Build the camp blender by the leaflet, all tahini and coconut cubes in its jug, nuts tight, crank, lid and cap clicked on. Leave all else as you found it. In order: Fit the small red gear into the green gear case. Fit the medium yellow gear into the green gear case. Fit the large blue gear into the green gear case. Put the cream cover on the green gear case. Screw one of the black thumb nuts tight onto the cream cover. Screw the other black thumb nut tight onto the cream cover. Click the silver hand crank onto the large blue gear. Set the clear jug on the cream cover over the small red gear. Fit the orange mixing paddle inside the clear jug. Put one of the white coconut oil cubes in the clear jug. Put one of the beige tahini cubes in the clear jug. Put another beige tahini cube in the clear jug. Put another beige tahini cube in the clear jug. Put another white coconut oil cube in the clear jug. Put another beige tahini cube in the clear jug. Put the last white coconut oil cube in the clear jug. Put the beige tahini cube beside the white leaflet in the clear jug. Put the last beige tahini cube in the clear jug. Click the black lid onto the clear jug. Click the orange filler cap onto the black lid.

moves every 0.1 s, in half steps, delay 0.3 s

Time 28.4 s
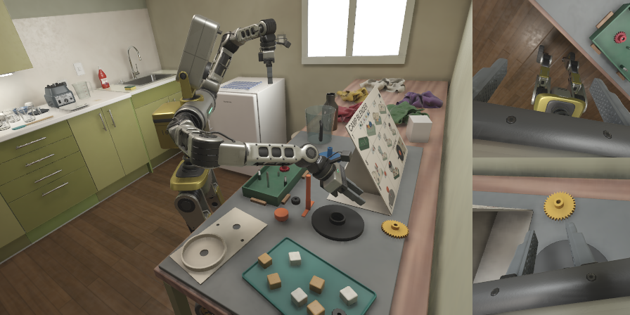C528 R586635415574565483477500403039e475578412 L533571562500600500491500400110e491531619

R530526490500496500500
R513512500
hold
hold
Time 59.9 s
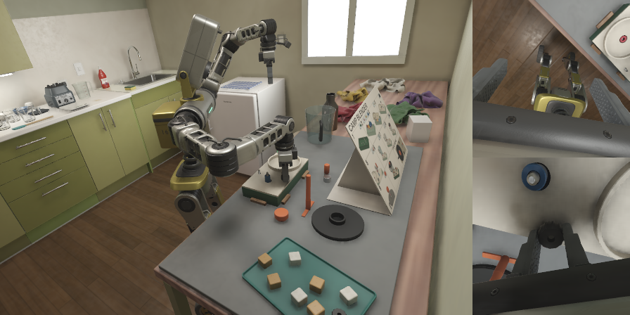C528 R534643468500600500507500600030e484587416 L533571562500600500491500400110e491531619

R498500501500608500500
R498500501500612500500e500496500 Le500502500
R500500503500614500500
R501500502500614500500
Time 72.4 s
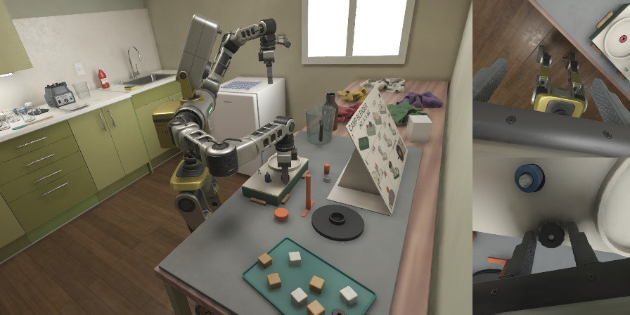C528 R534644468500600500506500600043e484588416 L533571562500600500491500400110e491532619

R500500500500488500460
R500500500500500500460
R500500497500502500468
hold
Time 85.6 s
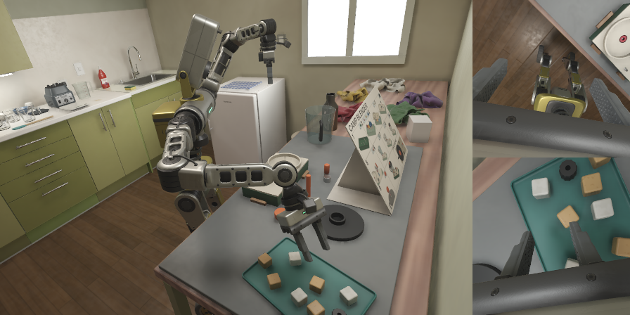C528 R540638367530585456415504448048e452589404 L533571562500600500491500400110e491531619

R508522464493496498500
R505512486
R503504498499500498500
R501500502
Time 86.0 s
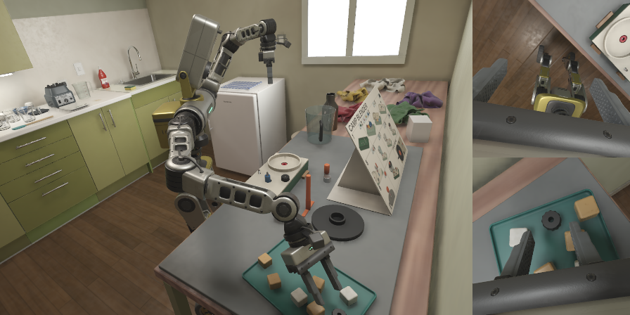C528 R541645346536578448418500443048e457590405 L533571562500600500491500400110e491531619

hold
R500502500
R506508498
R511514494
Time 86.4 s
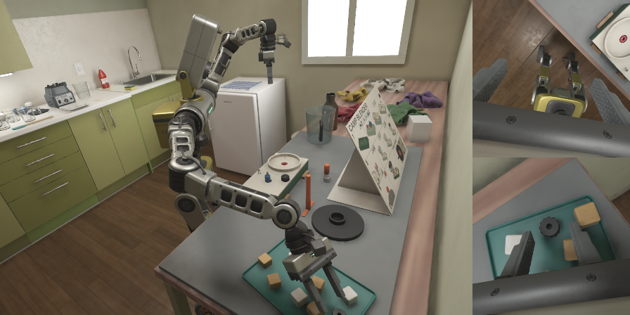C528 R542646344537577447418500443048e458591405 L533571562500600500491500400110e491531619

R514522489
R516526485
R513524485
R510516490
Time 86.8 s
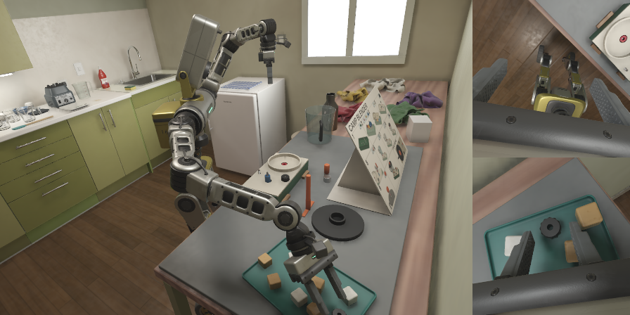C528 R543649343537577447418500443048e462592406 L533571562500600500491500400110e491531619

R504508495
hold
hold
R500500500500500500460
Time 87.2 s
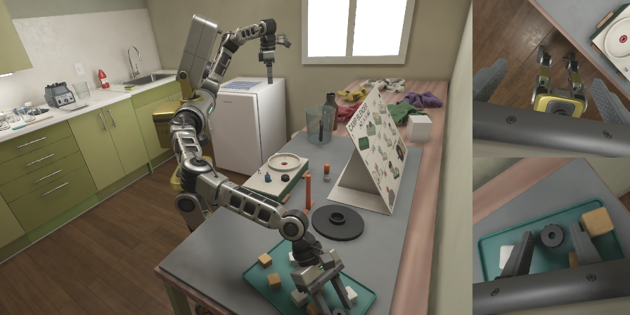C528 R545653341537577447418500443048e466594408 L533571562500600500491500400110e491531619

R500500500500500500460
R500500500500500500464
hold
hold
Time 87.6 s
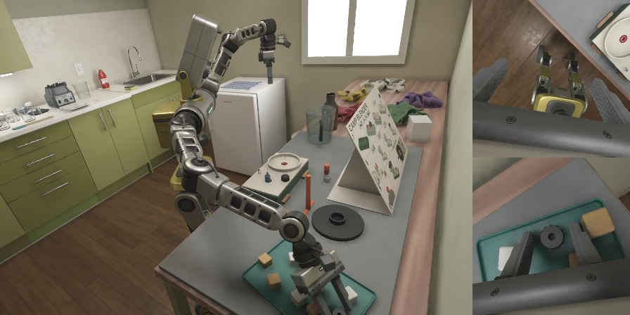C528 R545653341537577447418500443036e466594408 L533571562500600500491500400110e491531619

hold
R500486500
R500470503500498500500
R497452515499492508500
R491444532496482518500
R483448561495464534500
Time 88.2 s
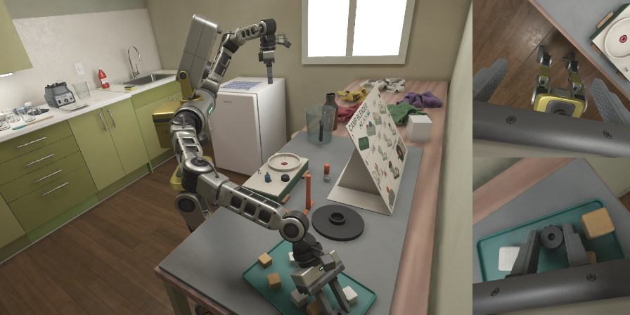C528 R545651341537577447418500443031e465593407 L533571562500600500491500400110e491531619

R474456588495448549500
R467464605495436559500
R466472614497430562500
R466476617502426562500
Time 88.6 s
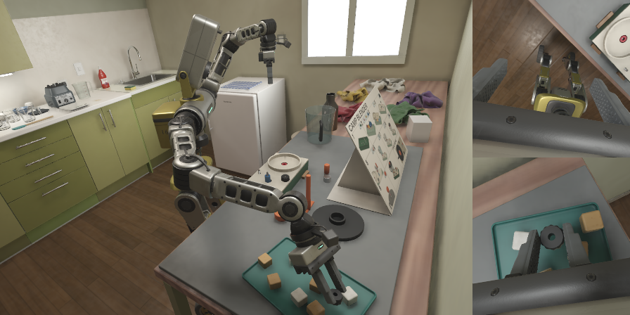C528 R543640350532582452433484428031e458588405 L533571562500600500491500400110e491531619

R464478618505422559500
R465478619510420556500e505486504
R465480619513420553500e511480504
R465482619516418551500e521486504
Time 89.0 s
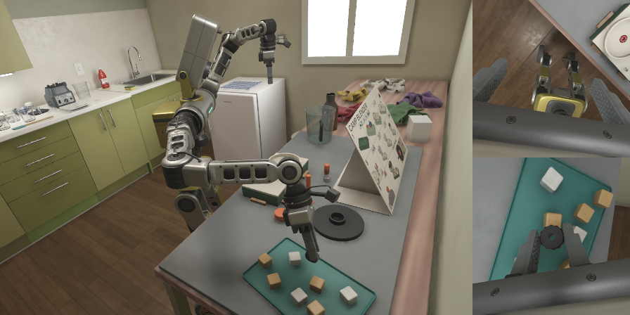C528 R535634375516592463490464407031e455586405 L533571562500600500491500400110e491531619

R465484619522418549500e525490506
R464486621525416546500
R464486621529416541500
R467488621534416537500
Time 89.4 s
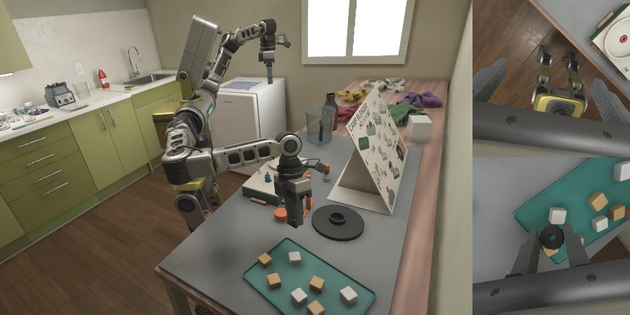C528 R529630397500597474549477416031e457584405 L533571562500600500491500400110e491532619

R467490621538418536500
R465492619541418534500
R464492621546418530500
R465494622551420527500e543496517
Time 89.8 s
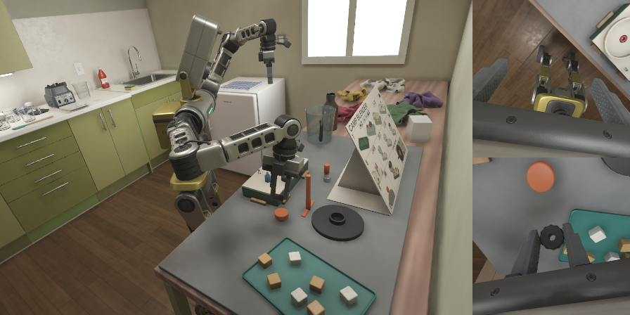C528 R521626422482598488591512460031e463582407 L533571562500600500491500400110e491532619

R467496621554422524500e545498519
R467500621557424519500e547504522
R467500621561426517500
R466500617562430515500
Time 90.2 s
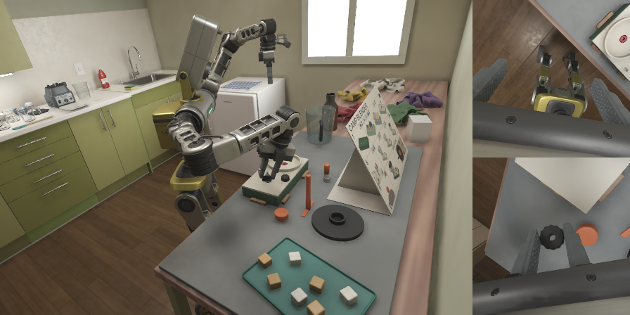C528 R514624448463593502590535526031e472581410 L533571562500600500491500400110e491532619

R468502607560438512500
R477502583547454509500
R484502555532472506500
R493502528517488502500
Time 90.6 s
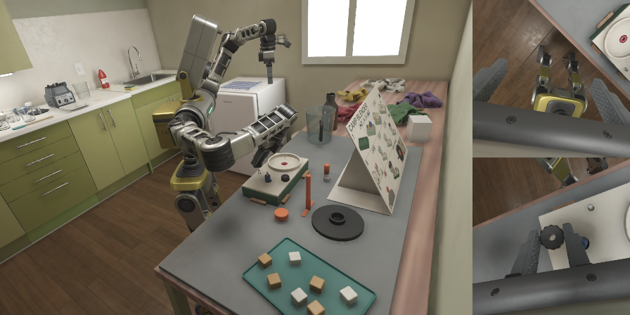C528 R506624475445582516550517585031e485585417 L533571562500600500491500400110e491531619

R497500510506496501500
hold
R500500500
R503500500
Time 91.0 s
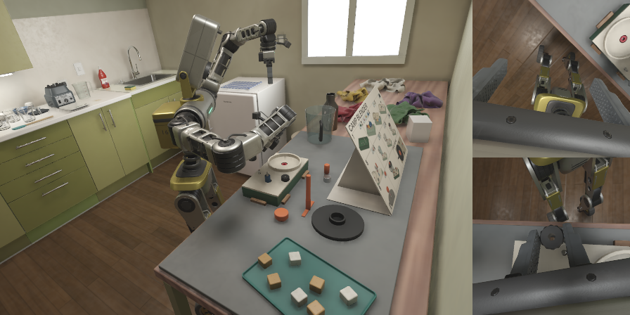C528 R503625485439577521533500594031e489587420 L533571562500600500491500400110e491531619

R509502498
R516502498
R522504499
R524506499e513498510
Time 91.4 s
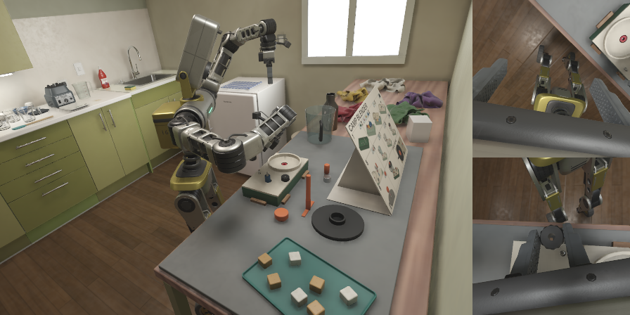C528 R503624485439577521533500594031e489587420 L533571562500600500491500400110e491531619

R519512498e508498507
R509520498
R503534500
R500546500
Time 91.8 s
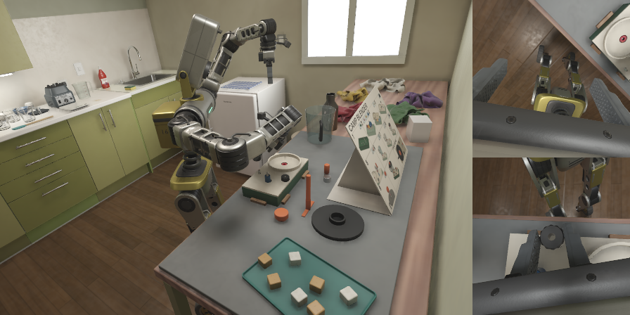C528 R508625485439576521533500594031e491587421 L533571562500600500491500400110e491531619

R500550500
R500546500
R500536500
R500524500
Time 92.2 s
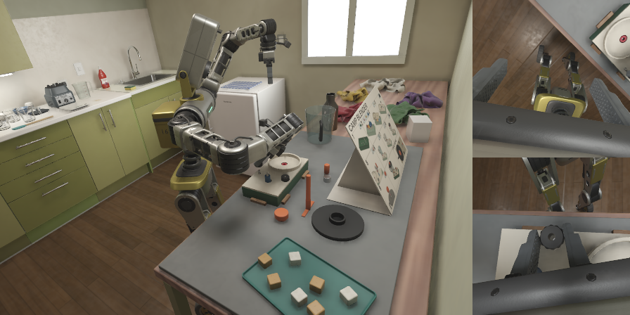C528 R508634485439576521533500594031e492590422 L533571562500600500491500400110e491531619

hold
R500502500
hold
hold
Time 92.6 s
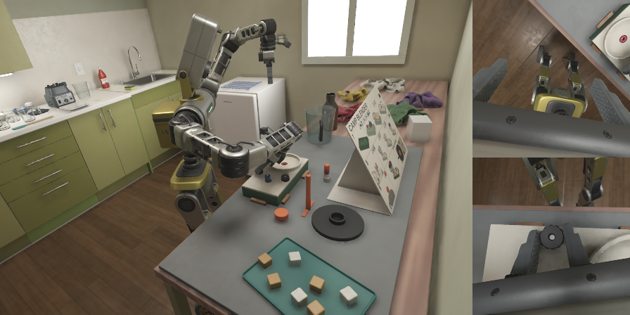C528 R508640485439576521533500594031e492593422 L533571562500600500491500400110e491531619

R500502500500500500513
hold
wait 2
R500500500497500490500
R502504499492500476500
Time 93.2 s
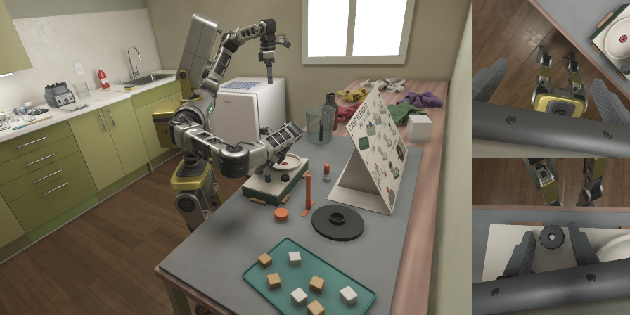C528 R508641485439576521533500594044e491594422 L533571562500600500491500400110e491531619

R502506499488500464500e482478483
R503508500485500454500
R503508500482500451500
R504506499482500451500
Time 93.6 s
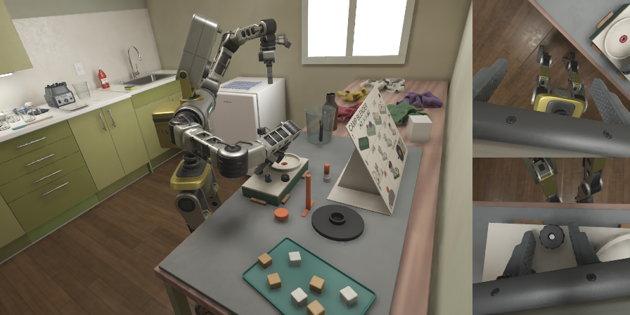C528 R508641485446582519533500594044e490593421 L533571562500600500491500400110e491531619

R503504498485500454500
R503504498486500458500
R503502498491474469500
R503500500499428486500e498492501
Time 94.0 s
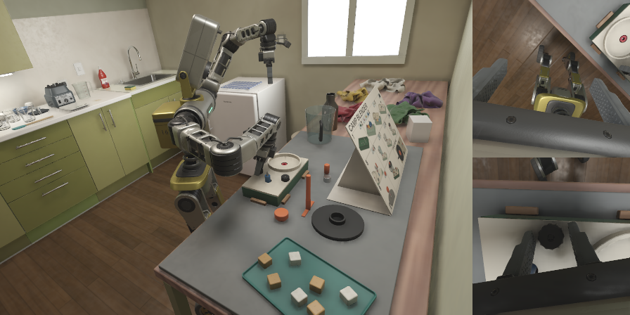C528 R509643485482598506533500595044e485588417 L533571562500600500491500400110e491531619

R500500500500394497500
R500502500500382500500
R500500500498382501500
R500500500498382501500e502498499
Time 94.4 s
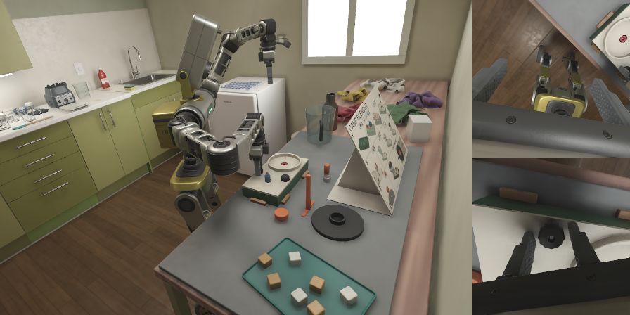C528 R510643485500600500498500600044e485587417 L533571562500600500491500400110e491532619

R500500500500408500500
R500500500500454500500
R500502500500488500460
R500500500500500500460
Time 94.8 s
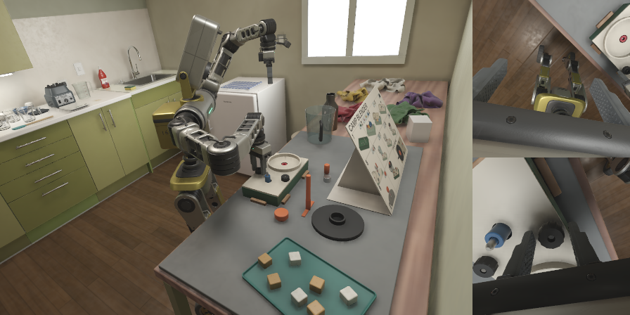C528 R510643485500600500429500570044e485587417 L533571562500600500491500400110e491531619

R499500498500502500461
hold
R500500500500526500500
R500500500500572500500
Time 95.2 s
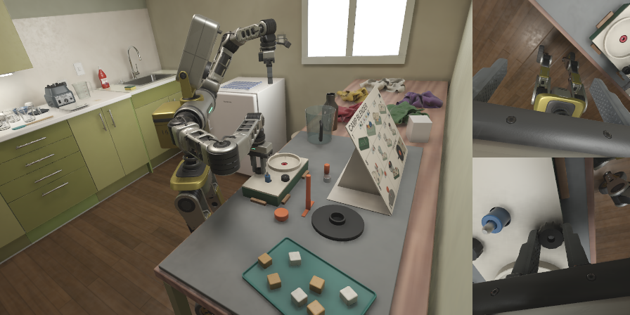C528 R510643485500600500416500554030e485587417 L533571562500600500491500400110e491531619

R500500500500606500500e501496502
R499500498501616502500
R499500498501618502500
R500500500500618500500
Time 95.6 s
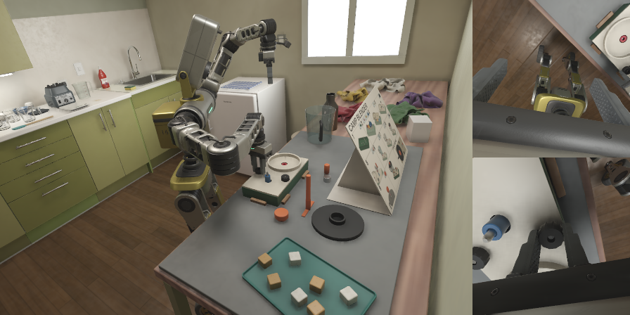C528 R510643485500600500440500580029e485587417 L533571562500600500491500400110e491531619

R500500500500618500500e501494502
R500500500500616500500
R500500500500616500500
R500500500500618500500
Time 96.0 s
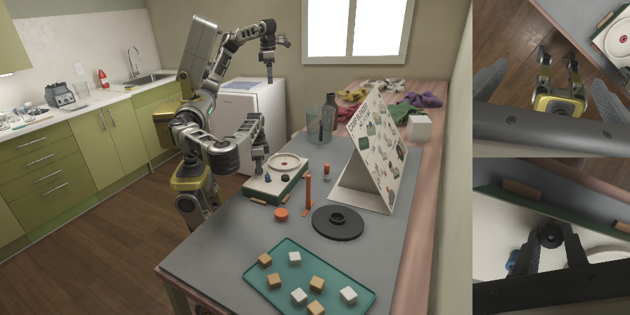C528 R510643485500600500513500599029e485587417 L533571562500600500491500400110e491532619

R500500500500618500500
R500500500500618500500e498496497
R500500500500618500500
R500500500500618500500
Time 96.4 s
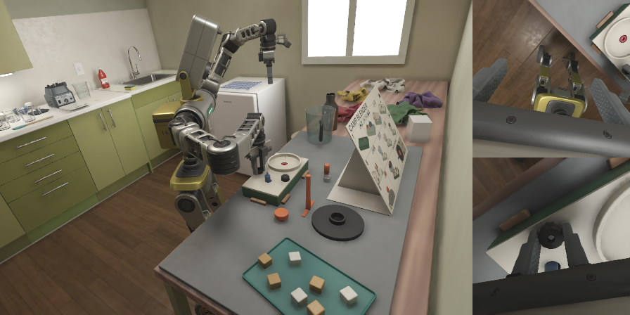C528 R510643484500600500590500545029e485587417 L533571562500600500491500400110e491532619

R500500500500616500500
R500500500500616500500e499498498
R500500500500618500500
R500500500500618500500
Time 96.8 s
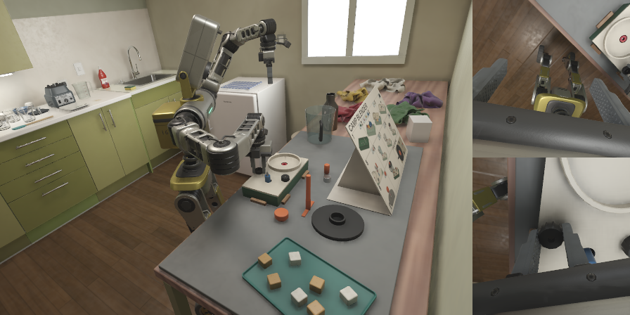C528 R510643484500600500595500470029e485587417 L533571562500600500491500400110e491531619

R500500500500618500500e499498498
R500500500500618500500
R500500500500618500500
R500500500500618500500e500498500
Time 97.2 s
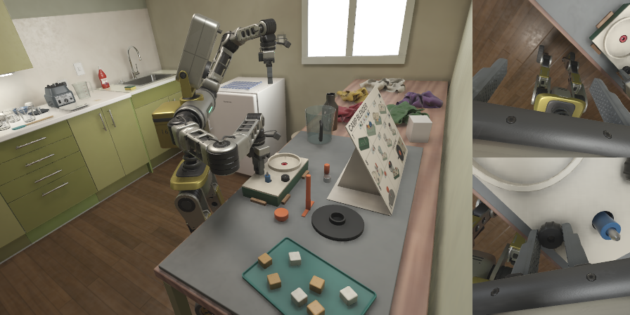C528 R509644485500600500528500404029e485587417 L533571562500600500491500400110e491531619

R500500500500616500500
R500500500500616500500
R502500499500618500500e500496503
R500500500500618500500 Le498508497
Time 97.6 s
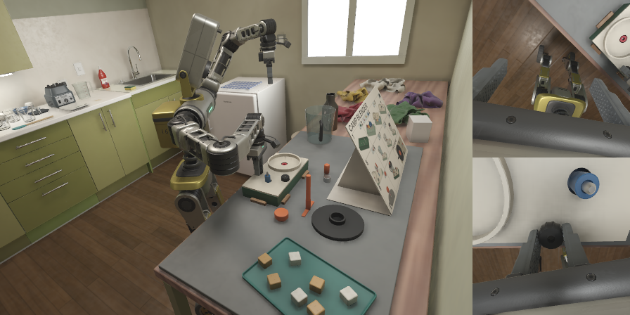C528 R509644485500600500453500412029e485587417 L533571562500600500491500400110e491531619

R500500500500592500500
R500500500500544500500
hold
R500500500500502500500
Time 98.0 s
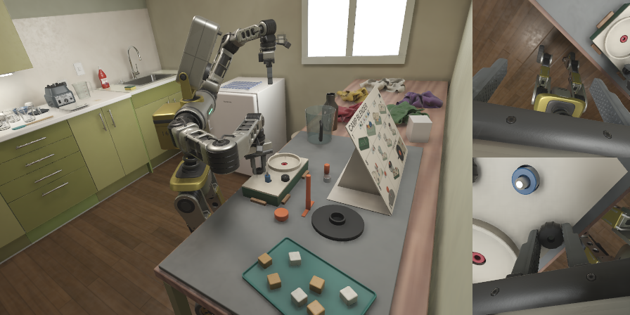C528 R510644485500600500401500488029e485585417 L533571562500600500491500400110e490531619

hold
hold
R500500500500500500515
hold
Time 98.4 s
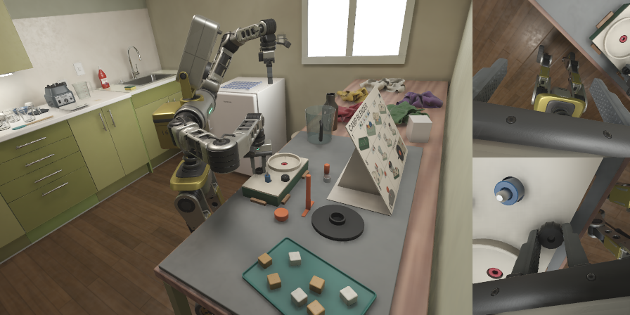C528 R510644485500600500400500499029e485585417 L533571562500600500491500400110e491532619

hold
hold
R500500500500472500500
R500500500500426500500
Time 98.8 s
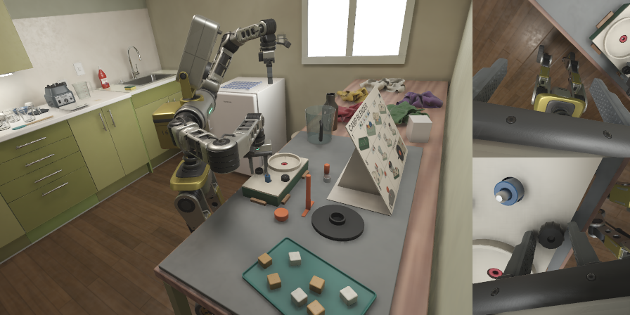C528 R510644485500600500400500499044e485585417 L533571562500600500491500400110e491532619

R500500500500394500500
R500500497500384500500
R500500497500384500500
R500500500500384500500e500496500
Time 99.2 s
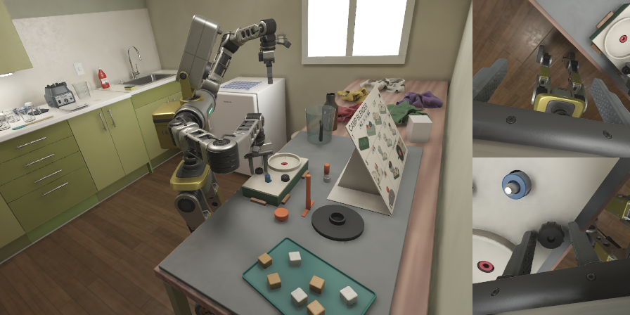C528 R510644485500600500403500474044e485586417 L533571562500600500491500400110e491532619

R500500500500382500500
R500500500500382500500
R500500500500382500500
R500500500500382500500
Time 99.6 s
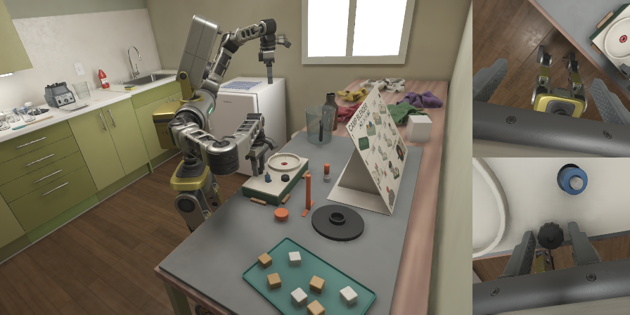C528 R510644484500600500457500410044e485586417 L533571562500600500491500400110e491532619

R500500500500382500500e501496502
R500500500500382500500
R501500502502384499500
R500500500502384499500
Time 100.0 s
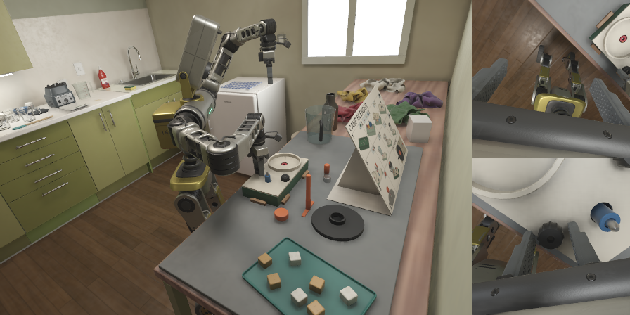C528 R510644484500600500542500409044e485587417 L533571562500600500491500400110e491532619

R500500500500382500500e500494500
R498500501500382500500
R500500500500382500500
R499500498500382500500
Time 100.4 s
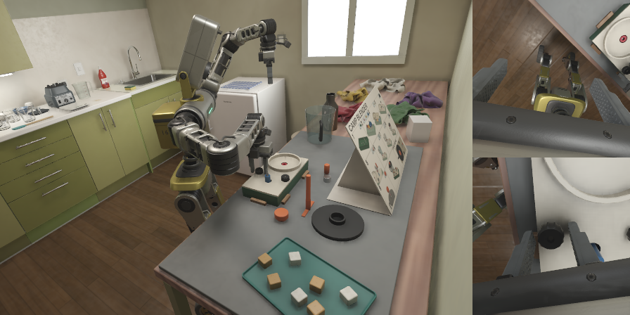C528 R510644484500600500597500474044e485587417 L533571562500600500491500400110e491531619

R500500500500384500500
R500500500500384500500e501498502
R500500500500382500500
R500500500500382500500
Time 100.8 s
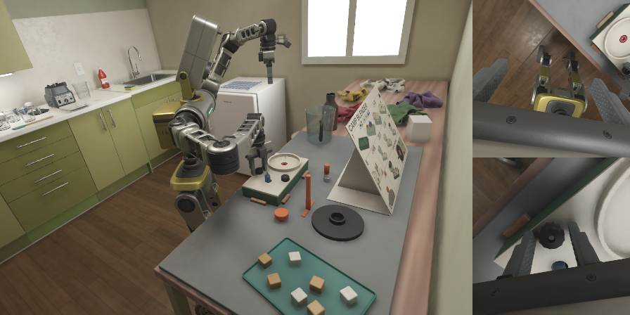C528 R509644484500600500581500558044e485587417 L533571562500600500491500400110e491532619

R500500500500382500500
R500500500500382500500e500498500
R500500500500382500500
R500500500500382500500
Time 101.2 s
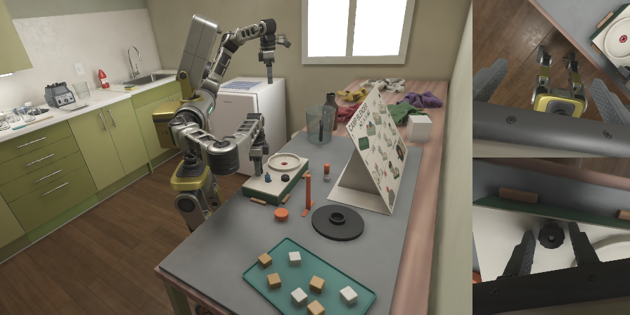C528 R509644484500600500497500600044e485587417 L533571562500600500491500400110e491531619

R500500500500410500500
R500500500500456500500
R500500500500488500460
R500500500500500500460
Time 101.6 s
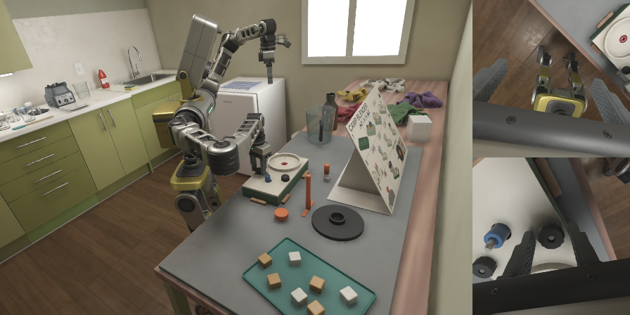C528 R509644484500600500428500569044e485587417 L533571562500600500491500400110e491531619

R500500500500500500460
R500500500500500500490e500494500
R500500500500526500490e500494500
R500500500500574500490
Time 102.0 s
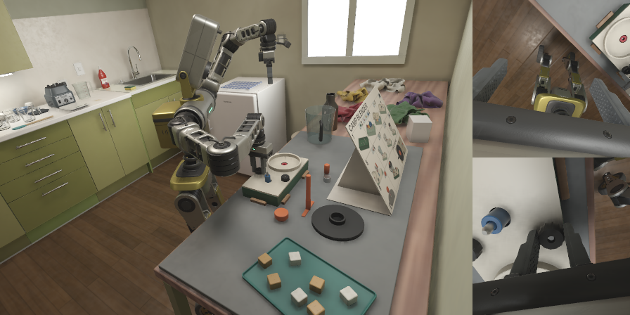C528 R509644484500600500416500554031e485588417 L533571562500600500491500400110e491531619

R500500500500606500500
R500500500500616500500e500496500 Le500502500
R500500500500618500500
R500500500500618500500
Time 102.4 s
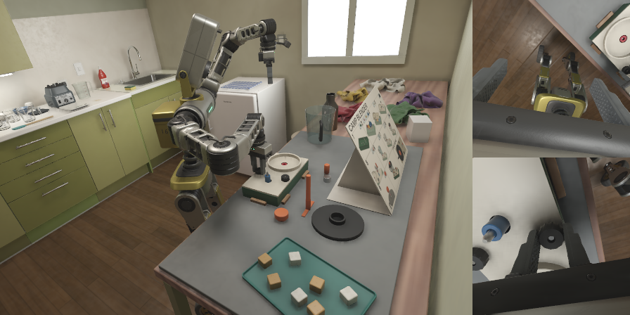C528 R509644484500600500432500573031e485587417 L533571562500600500491500400110e491531619

R500500500500616500500
R500500500500616500500e500496500 Le500502500
R500500500500618500500
R500500500500618500500
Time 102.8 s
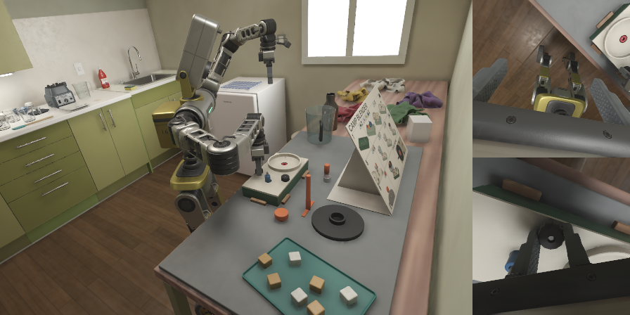C528 R509644485500600500512500599031e485587417 L533571562500600500491500400110e491531619

R500500500500618500500
R500500500500618500500e500496500
R500500500500618500500
R500500500500616500500
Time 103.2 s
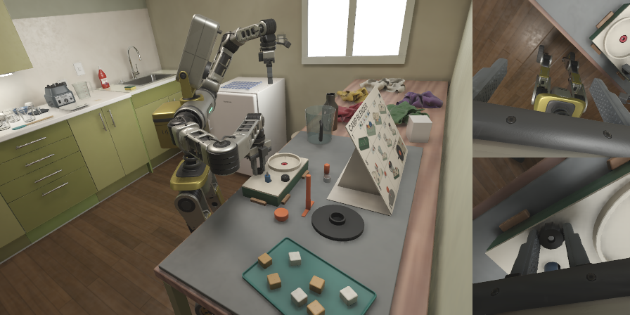C528 R509644485500600500584500555031e485587417 L533571562500600500491500400110e491531619

R500500500500616500500
R500500500500618500500e500496500
R500500500500618500500
R500500500500618500500
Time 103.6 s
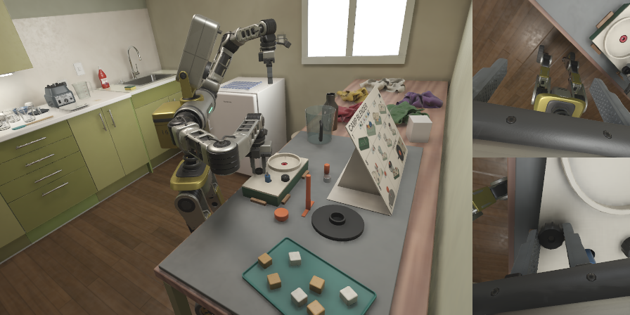C528 R510644485500600500596500471031e485587417 L533571562500600500491500400110e491531619

R499500498500618500500
R500500500500618500500e500496500
R500500500500616500500
R500500500500616500500
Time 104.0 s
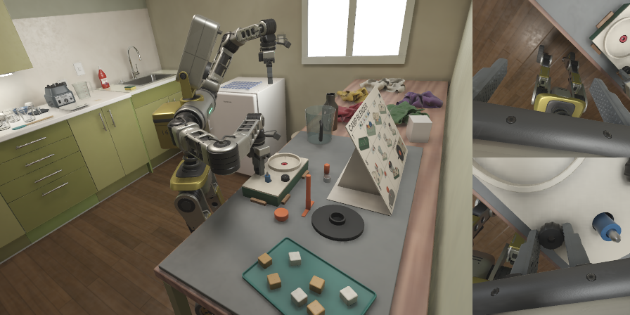C528 R510644485500600500539500408031e485587417 L533571562500600500491500400110e491532619

R500500500500618500500
R500500500500618500500e499496498
R500500500500618500500
R500500500500618500500
